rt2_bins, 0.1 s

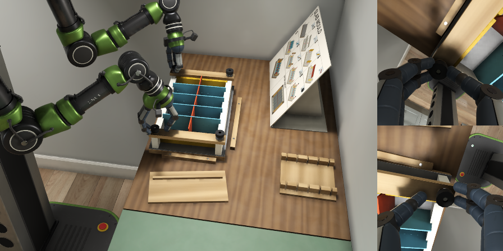R 456 40 958, -7 -2 -100, -94 -33 7, 40, tips 0 -29 146, 12 28 147, -12 28 146. L 441 392 958, -4 7 -100, 49 -87 -8, 16, tips 0 17 143, 12 -16 145, -12 -17 145. Base. Camera 737 -955 1833, -14 75 -64, 98 18 0

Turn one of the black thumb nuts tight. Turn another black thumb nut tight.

0 128 128 128 128 128 128 174 128 128 128 128 128 128 128 128 128 128 128 128 128 128 128 255 128 141 134 128 118 132 128 118 132 128 128 128
